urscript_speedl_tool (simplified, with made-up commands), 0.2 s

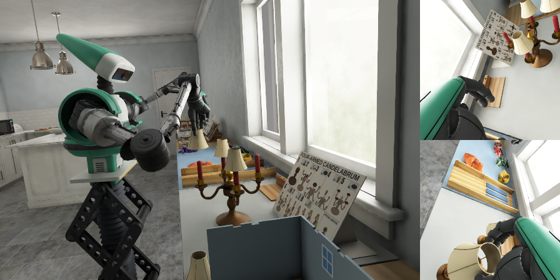R -64 134 1091, -1 100 -1, 23 1 97, 45, tips 15 16 125, 24 77 125, 7 76 125, -10 41 59, -22 40 54. L -68 72 1553, 0 100 0, -73 0 68, 57, tips 15 -11 125, 24 -83 125, 6 -83 125, -10 -40 66, -21 -39 60. Base. Camera 538, -1 16 99, 100 8 0

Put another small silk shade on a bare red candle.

right: speedl(in_tool([-0.008, 0.001, 0.063, 0.00, 0.00, 0.00]), a=5)
right: rq_move(175)
right: set_thumb([0.000, 0.000, 0.000])
right: set_index([0.000, 0.000, 0.000])
right: set_middle([0.000, 0.000, 0.000])
right: set_ring([0.000, 0.000, 0.000])
right: set_little([0.000, 0.000, 0.000])
left: speedl(in_tool([0.000, 0.000, 0.000, 0.00, 0.00, 0.00]), a=5)
left: rq_move(103)
left: set_thumb([0.000, 0.000, 0.000])
left: set_index([0.000, 0.000, 0.000])
left: set_middle([0.000, 0.000, 0.000])
left: set_ring([0.000, 0.000, 0.000])
left: set_little([0.000, 0.000, 0.000])
set_base([0.000, 0.000, 0.00])
